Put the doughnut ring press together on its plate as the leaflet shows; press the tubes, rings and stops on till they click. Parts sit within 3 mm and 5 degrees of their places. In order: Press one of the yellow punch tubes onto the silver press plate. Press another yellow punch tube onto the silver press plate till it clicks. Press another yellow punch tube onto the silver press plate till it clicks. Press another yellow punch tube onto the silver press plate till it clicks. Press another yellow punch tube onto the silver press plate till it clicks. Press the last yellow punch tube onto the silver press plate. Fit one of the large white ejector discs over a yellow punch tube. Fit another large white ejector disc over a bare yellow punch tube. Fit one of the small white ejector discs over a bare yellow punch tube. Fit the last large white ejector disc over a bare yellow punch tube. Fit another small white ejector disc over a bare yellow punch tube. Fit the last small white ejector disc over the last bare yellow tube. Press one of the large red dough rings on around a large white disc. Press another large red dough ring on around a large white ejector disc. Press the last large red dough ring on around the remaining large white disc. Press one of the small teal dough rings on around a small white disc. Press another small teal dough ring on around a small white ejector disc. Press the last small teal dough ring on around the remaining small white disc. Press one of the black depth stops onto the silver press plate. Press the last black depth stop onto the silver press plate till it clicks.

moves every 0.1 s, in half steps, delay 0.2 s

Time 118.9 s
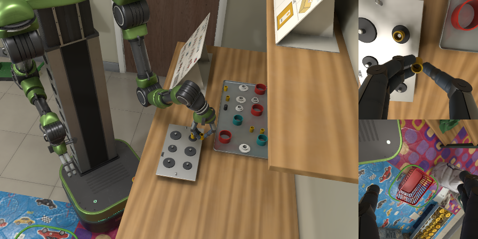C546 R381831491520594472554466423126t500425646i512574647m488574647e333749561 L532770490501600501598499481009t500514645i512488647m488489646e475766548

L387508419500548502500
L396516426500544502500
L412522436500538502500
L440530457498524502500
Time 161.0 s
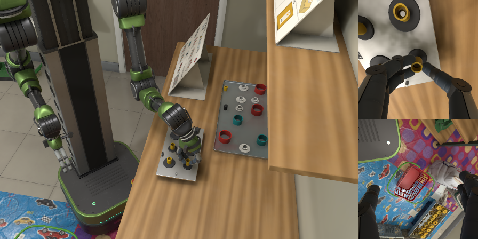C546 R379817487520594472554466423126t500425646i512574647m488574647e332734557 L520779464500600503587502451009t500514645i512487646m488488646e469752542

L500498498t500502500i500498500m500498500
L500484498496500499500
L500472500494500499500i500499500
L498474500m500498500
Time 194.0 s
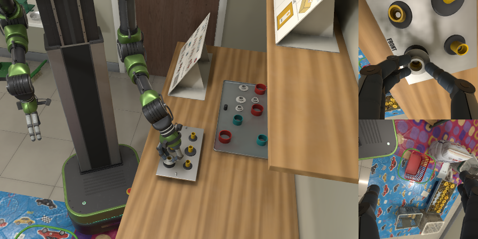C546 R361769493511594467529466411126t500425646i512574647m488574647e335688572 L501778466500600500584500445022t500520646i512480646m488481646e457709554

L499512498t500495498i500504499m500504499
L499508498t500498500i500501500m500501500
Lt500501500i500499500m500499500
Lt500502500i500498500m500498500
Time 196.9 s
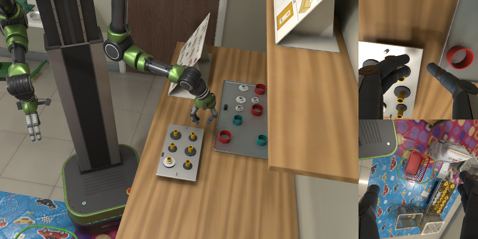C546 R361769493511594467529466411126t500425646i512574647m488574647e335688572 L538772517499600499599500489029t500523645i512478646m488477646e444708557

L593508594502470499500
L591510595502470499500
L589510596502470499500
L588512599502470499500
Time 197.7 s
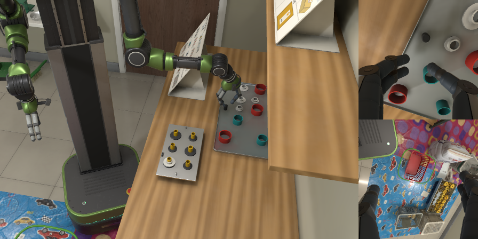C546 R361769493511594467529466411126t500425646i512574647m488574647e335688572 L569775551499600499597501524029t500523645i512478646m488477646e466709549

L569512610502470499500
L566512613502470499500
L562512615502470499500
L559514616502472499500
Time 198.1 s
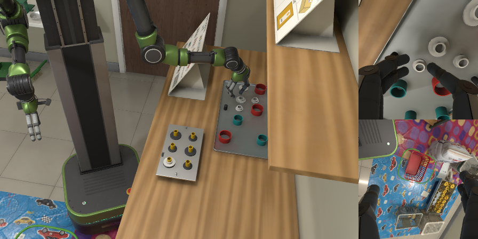C546 R361769493511594467529466411126t500425646i512574647m488574647e335688572 L582777570499600499591501541029t500523645i512478646m488477646e481707551

L555518613502472499500
L547520606502474499500
L537522582502480499500
L523522556502486499500
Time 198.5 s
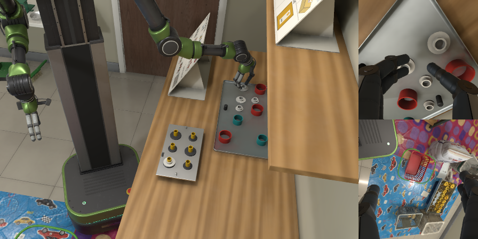C546 R361769493511594467529466411126t500425646i512574647m488574647e335688572 L591779588499600499584501554029t500523645i512478646m488477646e496701558

L511516526
L504508509
hold
hold
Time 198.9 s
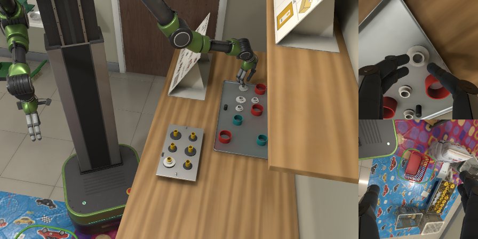C546 R361769493511594467529466411126t500425646i512574647m488574647e336688572 L597783600499600500578501562029t500523645i512478646m488477646e507695564

hold
L498512496
L498524495
L498534495
L498536495
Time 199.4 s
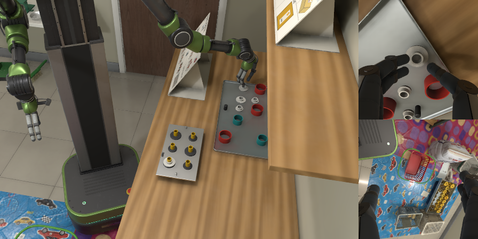C546 R361769493511594467529466411126t500425646i512574647m488574647e336688572 L597784600499600500578500562029t500523645i512478646m488477646e508694564

L500532496
L498526496t500497500i500503500m500503500
L501518497t500496500i500504500m500504500
Lt500496500i500504500m500504500
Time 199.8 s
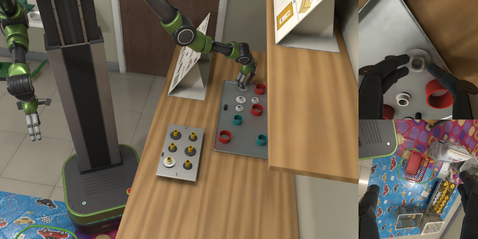C546 R361769493511594467529466411126t500425646i512574647m488574647e336688572 L597789600499600500578501562029t500523645i512478646m488477646e511692565

Lt500501500i500504500m500504500
L497504497i500499500m500504500
Lt500497499i500501500m500501500
Lt500493498i500502499m500502499
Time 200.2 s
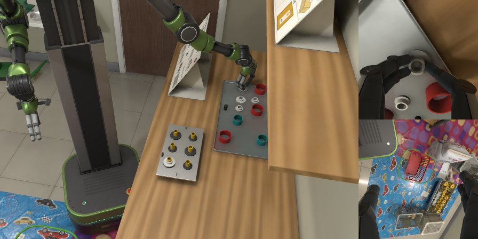C546 R361769493511594467529466411126t500425646i512574647m488574647e336688572 L597791600500600500578500562023t500521645i512481646m488481646e514690566

Lt500492498i500503499m500502499
hold
hold
hold
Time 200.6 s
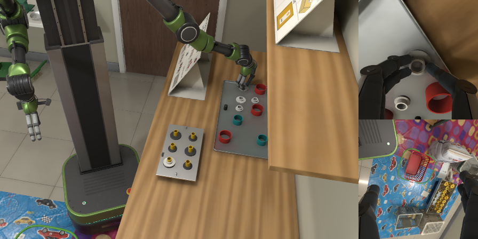C546 R361769493511594467529466411126t500425646i512574647m488574647e335688572 L597791600500600500578500562022t500521645i512482646m488482646e514690566

L497502497
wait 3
L497484497
L497466497
L498446495
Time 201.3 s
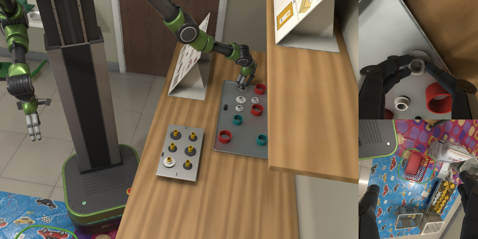C546 R361769493511594467529466411126t500425646i512574647m488574647e335688572 L597791600500600500578500562022t500520645i512481646m488482646e514690566

L493442485500502500500
L480446461500508500500
L465456432500514500500
L451466406500520500500
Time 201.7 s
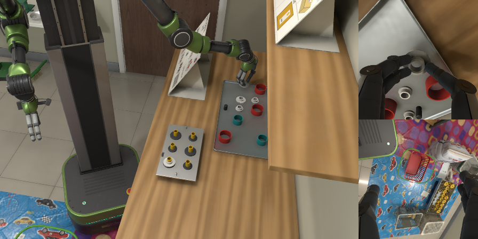C546 R361769493511594467529466411126t500425646i512574647m488574647e336688572 L596783599500600500579500562022t500520645i512481646m488482646e507695564

L442474390500524500500
L439480383500526500500
L436486382500528500500
L436488382500528500500
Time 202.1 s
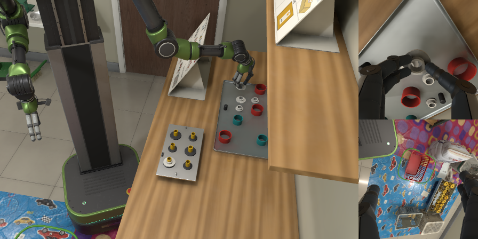C546 R361769493510594467529466411126t500425646i512574647m488574647e335688572 L588777584500600500585500552022t500520645i512481646m488482646e493703557

L434490383500528500500
L434490381498526501500
L434490381498526501500
L432490382498526501500
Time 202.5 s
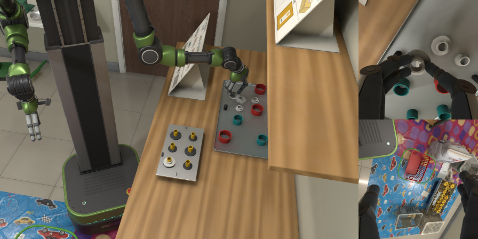C546 R361769493510594467529466411126t500425646i512574647m488574647e335688572 L578774564500600501593499537022t500520645i512481646m488482646e478708551

L431490384500526500500
L429490385500526500500
L429492385498528501500
L427492386498528501500
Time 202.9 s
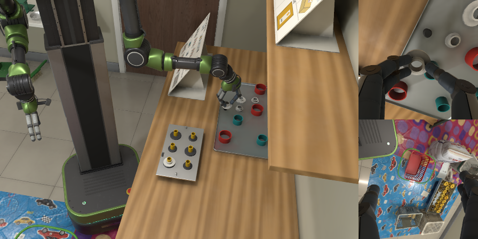C546 R361769493510594467529466411126t500425646i512574647m488574647e335688572 L567773546500600501597499524022t500520645i512481646m488482646e465709549

L425494387498528501500
L423496387498526501500
L424498389499526503500
L424500389501526502500
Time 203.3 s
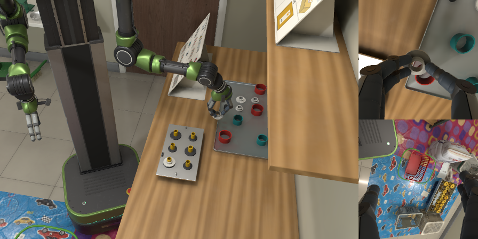C546 R361769493510594467529466411126t500425646i512574647m488574647e335688572 L553771525501600501600499506022t500520645i512481646m488482646e456709550

L422502390500526500500
L420504389498528501500
L421506391498528501500
L421508393498526501500
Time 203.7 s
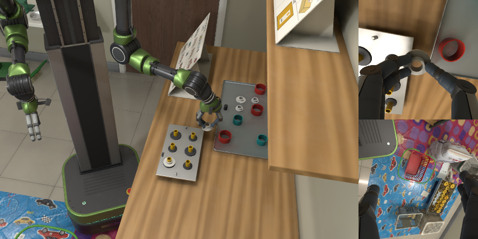C546 R361769493511594467529466411126t500425646i512574647m488574647e335688572 L540771506501600501600500490022t500520645i512481646m488482646e452709553

L426512399498524501500
L442516419498520501500
L459520442499514503500
L477516469
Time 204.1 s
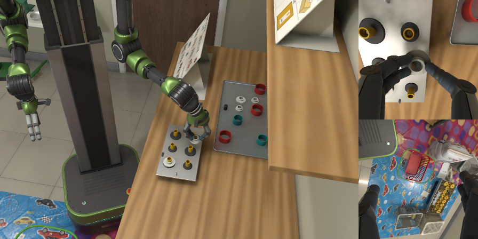C546 R361769493511594467529466411126t500425646i512574647m488574647e335688572 L527772488501600501597499475022t500520645i512481646m488482646e453709555

hold
hold
hold
hold
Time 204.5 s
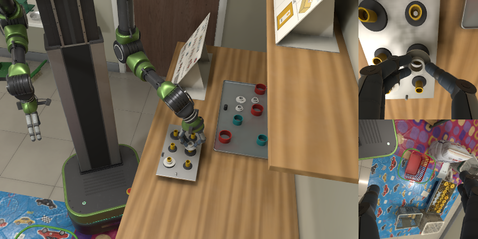C546 R361769493511594467529466411126t500425646i512574647m488574647e335688572 L523774483500600500596500471022t500520645i512481646m488482646e455709554

L501504497
L503508497
L503512497
L501512497
L499514498
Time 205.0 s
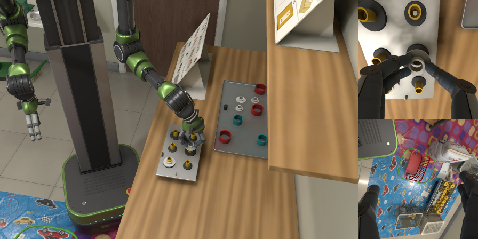C546 R361769493511594467529466411126t500425646i512574647m488574647e335688572 L524775483500600500596500471022t500520645i512481646m488482646e455709554

L498516496
L498522496
L498526496
L499528498
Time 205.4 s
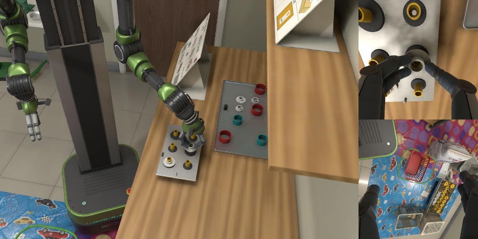C546 R361769493511594467529466411126t500425646i512574647m488574647e335688572 L524776483500600500596501471022t500520645i512481646m488482646e455709554

L499526498
L499518498
L499512498t500496499
L498508496t500499500i500501500m500501500
